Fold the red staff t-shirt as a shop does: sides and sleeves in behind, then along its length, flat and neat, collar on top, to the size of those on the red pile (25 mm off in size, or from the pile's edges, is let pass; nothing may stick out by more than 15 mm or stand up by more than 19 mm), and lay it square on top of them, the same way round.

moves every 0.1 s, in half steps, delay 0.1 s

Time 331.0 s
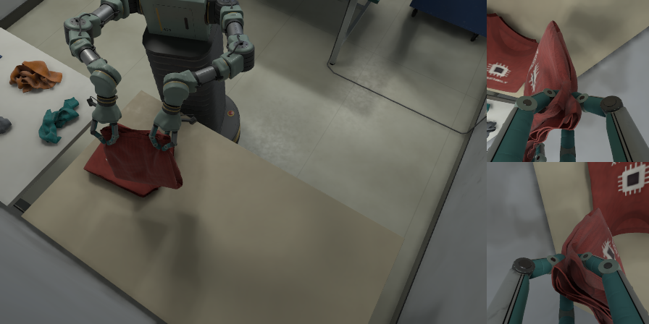C564 R384781410483586452590533528006t500488644i509507645m490503644e358739499 L433781404470584455577493436006t500511644i512494646m492495644e504743477

B502490502
B502491502
B502492502
B502493502
B501493502
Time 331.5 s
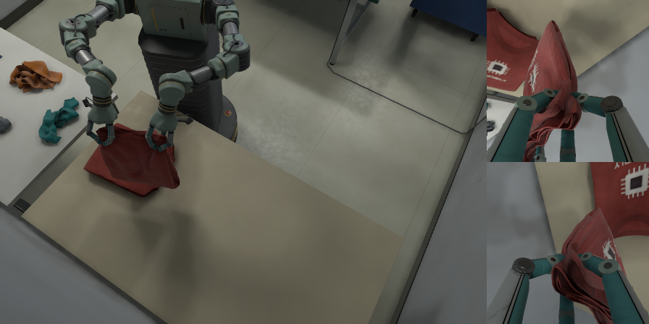C564 R381781409484586452590533529006t500488644i509507645m490503644e353739498 L430781404470584454577493437006t500511644i512494646m492495644e500743478

B501494502
B501495501
B501496501
hold
B500498501
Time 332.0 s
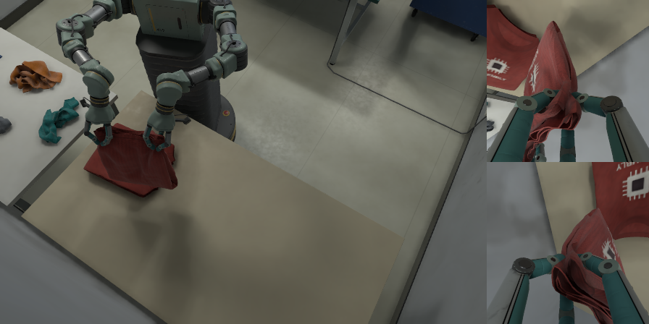C564 R379781409484586451590533529006t500488644i509507645m490503644e352739497 L428781404471584454578493437006t500511644i512494646m492495644e498743478

hold
hold
hold
hold
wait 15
R495496505502496500500 L496498509502496500500
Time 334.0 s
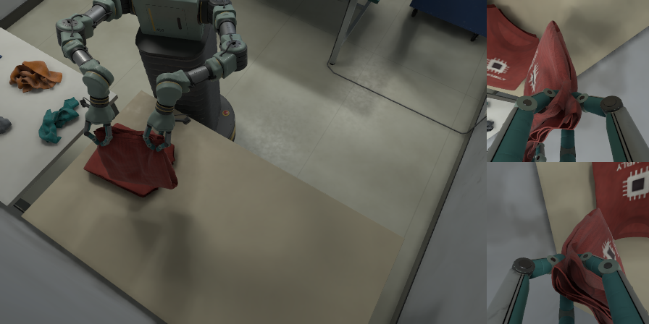C564 R379781409484586451590533529006t500488644i509507645m490503644e351739497 L428781404471584454578493437006t500511644i512494646m492495644e498743478

R490496506502492499500 L492498517502492500500
R486496507504490499500 L489496522504490499500
R484498508504490499500 L486496523504490499500
R484498508504490501500 L484494525504490499500
R484498508504490501500 L483496527504488501500
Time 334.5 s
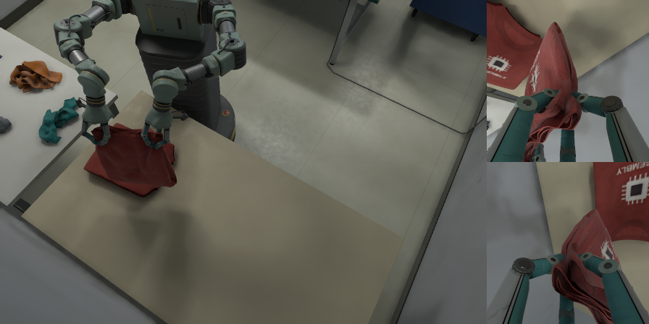C564 R377781409487587453588532536006t500488644i509507645m490503644e349740498 L426781407474585455582494442006t500511644i512494646m492495644e496741479

R484496508504490501500 L483496529506488501500
R483496510506490501500 L485498529506488501500
R481496510506488501500 L482496531506488501500
R482496508506486501500 L482496531506488501500m515509490
R482496508506486501500 L480496532506486501500
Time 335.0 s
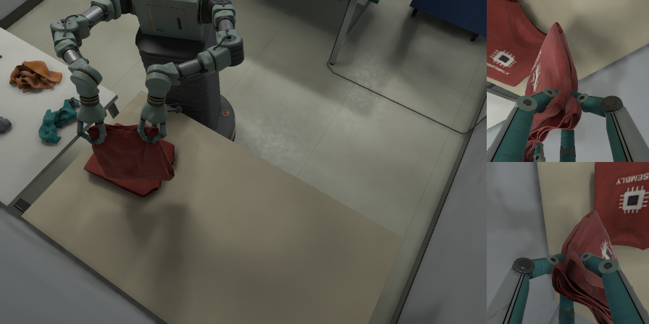C564 R373781410490589456584531545006t500488644i509507645m490503644e346741499 L422781413477587456587498450006t500511644i512495646m492495644e494737480

R482496508506486501500 L478496532506486501500
R479496509506486501500 L477496534506486501500
R479496509506486501500 L477496536508486502500
R479498509507484504500 L477496536508484502500
R481498510507484504500 L475496537508484502500
